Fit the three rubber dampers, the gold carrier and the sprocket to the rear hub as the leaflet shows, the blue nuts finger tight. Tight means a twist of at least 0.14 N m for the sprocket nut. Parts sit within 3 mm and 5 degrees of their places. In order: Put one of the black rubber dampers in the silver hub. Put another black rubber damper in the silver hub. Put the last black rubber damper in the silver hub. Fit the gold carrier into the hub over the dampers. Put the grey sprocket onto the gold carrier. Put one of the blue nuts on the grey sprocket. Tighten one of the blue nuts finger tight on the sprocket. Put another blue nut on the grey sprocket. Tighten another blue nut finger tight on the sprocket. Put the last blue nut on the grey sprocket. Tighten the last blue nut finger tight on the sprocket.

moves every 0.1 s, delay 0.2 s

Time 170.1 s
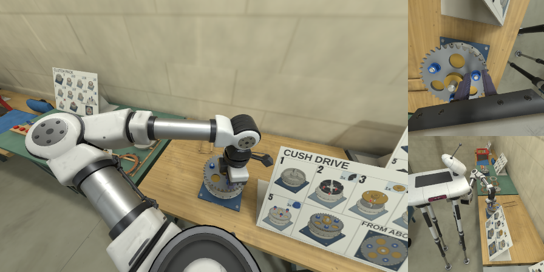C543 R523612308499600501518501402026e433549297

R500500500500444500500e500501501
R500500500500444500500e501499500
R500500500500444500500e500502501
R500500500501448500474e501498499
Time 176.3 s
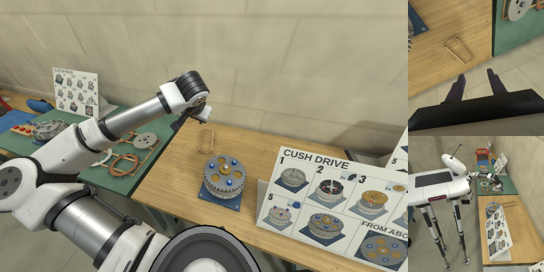C543 R491582362495579561409471530050e420562281

hold
hold
hold
hold
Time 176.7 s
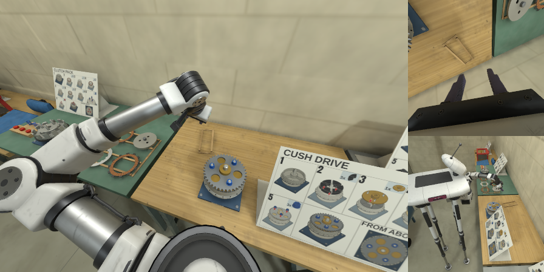C543 R491582362495579561409471530050e420562281

done
